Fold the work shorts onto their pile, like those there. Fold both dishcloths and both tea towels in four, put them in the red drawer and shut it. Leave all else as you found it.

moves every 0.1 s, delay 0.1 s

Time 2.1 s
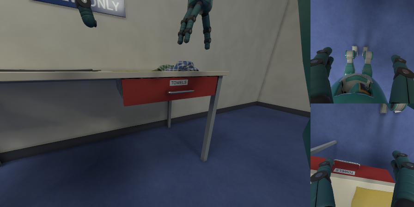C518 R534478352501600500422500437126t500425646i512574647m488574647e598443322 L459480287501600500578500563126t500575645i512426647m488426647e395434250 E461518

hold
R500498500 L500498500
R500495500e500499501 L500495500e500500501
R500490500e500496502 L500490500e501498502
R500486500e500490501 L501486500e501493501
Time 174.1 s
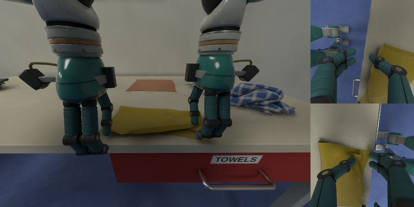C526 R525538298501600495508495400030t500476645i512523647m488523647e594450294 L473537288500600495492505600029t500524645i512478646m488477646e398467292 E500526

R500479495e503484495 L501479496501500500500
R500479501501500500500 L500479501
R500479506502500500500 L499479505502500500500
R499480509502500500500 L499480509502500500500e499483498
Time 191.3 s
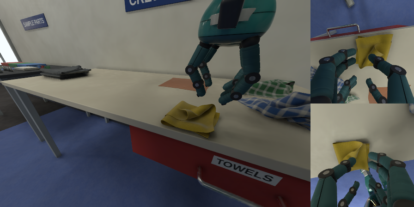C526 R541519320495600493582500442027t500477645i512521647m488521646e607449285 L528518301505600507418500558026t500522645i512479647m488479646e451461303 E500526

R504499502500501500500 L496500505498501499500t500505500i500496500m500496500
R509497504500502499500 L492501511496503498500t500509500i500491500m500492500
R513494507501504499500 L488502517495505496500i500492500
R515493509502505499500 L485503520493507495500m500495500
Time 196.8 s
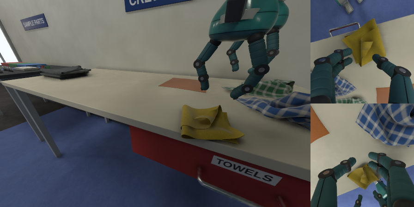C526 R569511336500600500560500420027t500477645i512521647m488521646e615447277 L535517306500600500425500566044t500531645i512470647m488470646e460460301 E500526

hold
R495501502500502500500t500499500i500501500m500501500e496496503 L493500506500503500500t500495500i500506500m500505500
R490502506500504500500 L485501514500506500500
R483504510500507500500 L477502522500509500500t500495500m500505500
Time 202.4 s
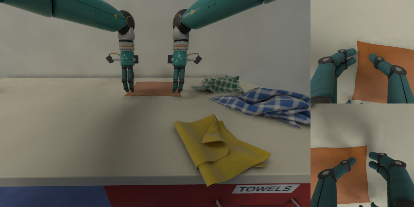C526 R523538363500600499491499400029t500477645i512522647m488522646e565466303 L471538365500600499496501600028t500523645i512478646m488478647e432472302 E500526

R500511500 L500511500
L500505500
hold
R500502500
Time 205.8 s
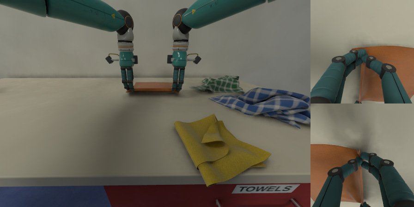C526 R522535362500600504499504400000t500492646i512504648m488504647e570462303 L470535364500600504501496600000t500506646i512501645m488495648e423470301 E500526

R493496482504500500500 L493496480504500500500
R494497484503499500500 L493498483503499500500
R495499489 L495500488
R498500495500500500500 L498500495500500500500
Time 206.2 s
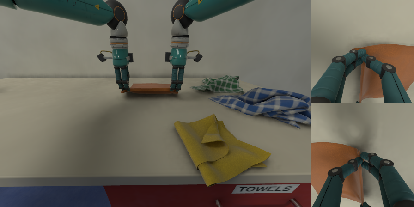C526 R519533356500600510499510400000t500492646i512504648m488504647e574459302 L467533357500600510501490600000t500506646i512501645m488495648e414469299 E500526

hold
L500500500
hold
hold
B496503500
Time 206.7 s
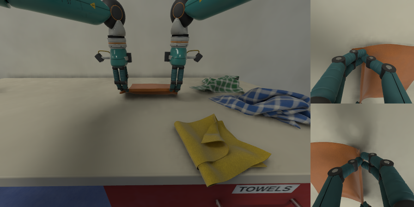C526 R519533354500600510499510400000t500492646i512504648m488504647e575459302 L467533355500600510501490600000t500506646i512501645m488495648e413468298 E500526

R500501500 B489510501
B481518501
B475525501
B470529501
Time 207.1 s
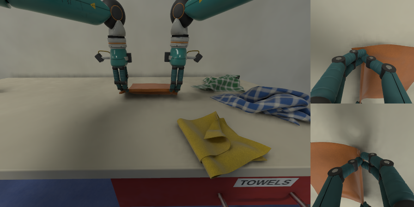C526 R519533354499600509499509400000t500492646i512504648m488504647e574459301 L467533355500600509501491600000t500506646i512501645m488495648e412468298 E500526

B468531501
B468532501
B469530501
R500500500 B472526501
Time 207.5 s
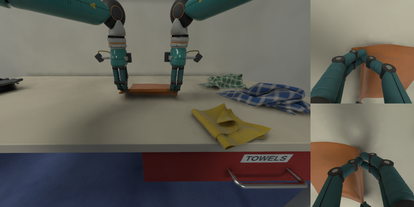C526 R519533354500600510499510400000t500492646i512504648m488504647e575459302 L467533355500600510501490600000t500506646i512501645m488495648e413468298 E500526

B478522501
B485515501
B492508501
hold
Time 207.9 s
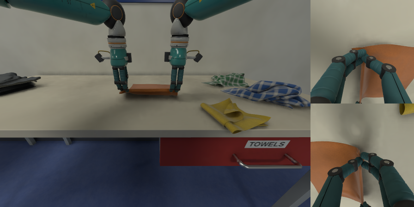C526 R519533354500600510499510400000t500492646i512504648m488504647e575459302 L467533355500600510501490600000t500506646i512501645m488495648e413468298 E500526

hold
hold
hold
hold
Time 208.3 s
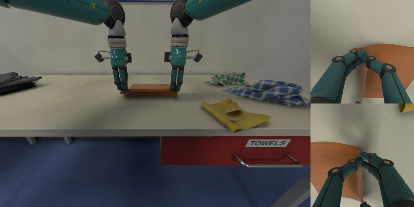C526 R519533354500600510499510400000t500492646i512504648m488504647e575459301 L467533355500600510501490600000t500506646i512501645m488495648e412468298 E500526

hold
hold
R500500494 L499500494
R499500487 L498500487
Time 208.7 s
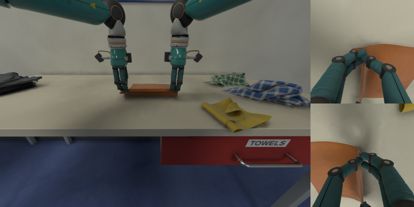C526 R519533353500600510499510400000t500492646i512504648m488504647e575459301 L467533354500600510500490600000t500506646i512501645m488495648e412468298 E500526

R498499481 L498500479
R497499476 L497500474
R498499473 L497499472
R498500473500499500500 L498499472500499500500
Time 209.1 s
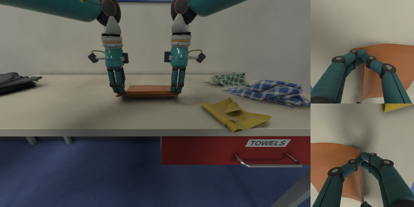C526 R518533345500599510499510401000t500492646i512504648m488504647e579457300 L466533345500599510501490599000t500506646i512501645m488495648e407468296 E500526

R498500473 L498500471
R498499472 L498500471
R499499473 L499499472
R499499473 L499499472
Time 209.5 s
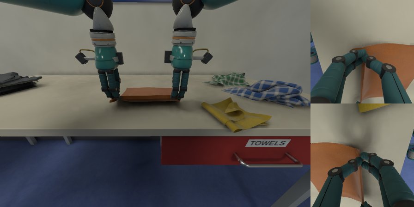C526 R517533332499599510500510401000t500492646i512504648m488504647e583455299 L465533332500599510500490599000t500506646i512501645m488495648e400467292 E500526

R500499472 L499499472
R500499472e505493497 L499499472
R500499472 L500499472
R500498472 L500499472
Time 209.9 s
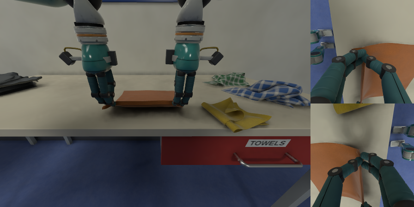C526 R517532318499599510500510401000t500492646i512504648m488504647e587452297 L465532318500599510500490599000t500506646i512501645m488495648e394466289 E500526

R500498472 L500499472e494496496
R500498472 L500498471
R501498471 L500498471
R501498472 L501498473
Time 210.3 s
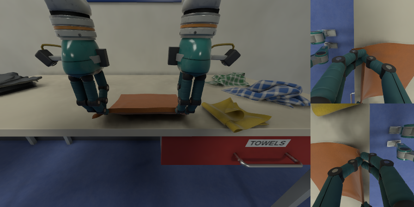C526 R517531306499599510500510401000t500492646i512504648m488504647e589451296 L465531305500599510500490599000t500506646i512501645m488495648e392465287 E500526

R501499479500500499500 L501499480
R501500486 L500499487
R500500493 L500500493
R500500498499500500500 L500500498
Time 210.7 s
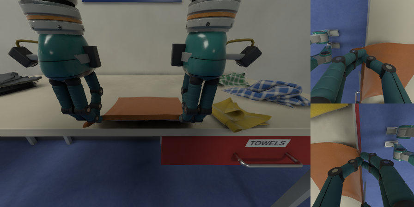C526 R517531299500599511500511401000t500492646i512504648m488504647e588451296 L465531299500600510500490600000t500506646i512501645m488495648e391465287 E500526

hold
hold
hold
hold
R501496504498500500500 L500496504498500500500
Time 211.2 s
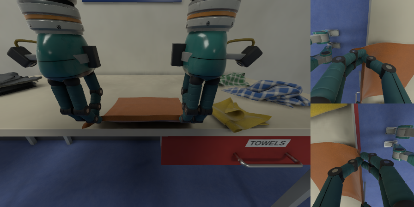C526 R517531299500600510500510400000t500492646i512504648m488504647e588451296 L465531299500600510500490600000t500506646i512501645m488495648e391465287 E500526

R501491509495500500500 L500492508495500500500
R500487514492500500500e501491498 L500488513492500500500
R500486517490500500500e499493499 L500485517490500500500
R501487520489500500500 L501487520489500500500
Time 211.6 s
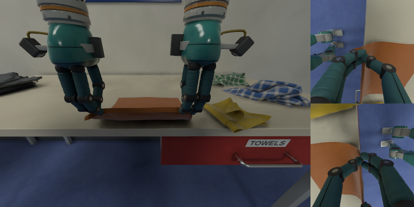C526 R517526304500600499500499400000t500492646i512504648m488504647e589449296 L465526304500600499499501600000t500506646i512501645m488495648e393463288 E500526

R501490521489500500500 L501491521489500500500
R501493522490499500500 L501493522490500500500
R500495523491499500500 L501494523491500500500
R500497524491500500500 L500496524491500500500
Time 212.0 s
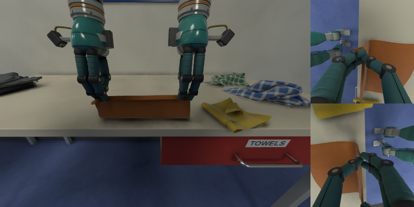C526 R518522314500598483501483402000t500492646i512504648m488504647e586451297 L466522313500598483500517598000t500506646i512501645m488495648e398463291 E500526

R501498524491500500500 L500498524491500500500
R501499524492500500500 L501499524492500500500
R501500524493500499500 L501500523493500500500
R500503523494500499500 L500503522494500500500
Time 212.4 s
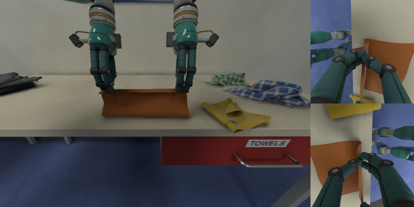C526 R518522323500596471501471404000t500492646i512504648m488504647e581454299 L466522322500596471500529596000t500506646i512501645m488495648e404464295 E500526

R500507522495500500500 L500507522495500500500
R500511522496500500500 L500510522496500500500
R500513522496500500500 L500512521496500501500
R500513520496500500500 L500514520496500501500
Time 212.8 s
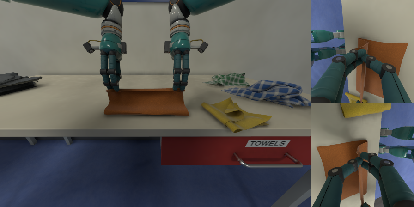C526 R518526334500593462501462407000t500492646i512504648m488504647e569460303 L466526333500593462500538593000t500506646i512501645m488495648e416468299 E500526

R501514519496500500500 L500514520496500500500
R500514519 L500514519
R500515519 L500514518
R500516518 L500515517
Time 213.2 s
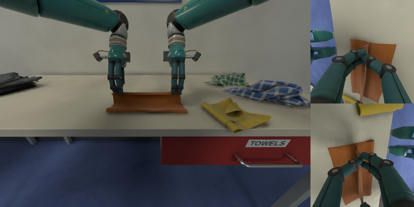C526 R518532342500591458501458409000t500492646i512504648m488503647e557467303 L466532342500591458500542591000t500506646i512501645m488495648e428471302 E500526

R500516516 L500515516
R500513513 L500512512
R500508508 L500508508
R500504503 L500504504
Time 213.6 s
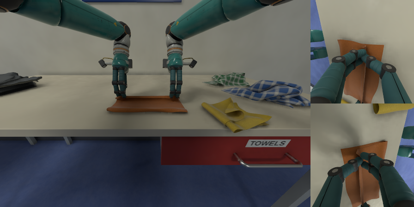C526 R518537347500591459501459409000t500492646i512504648m488503647e545472302 L466537347500591459500541591000t500506646i512501645m488495648e436474302 E500526

hold
hold
hold
R500500506503501500500 L499500504503500500500
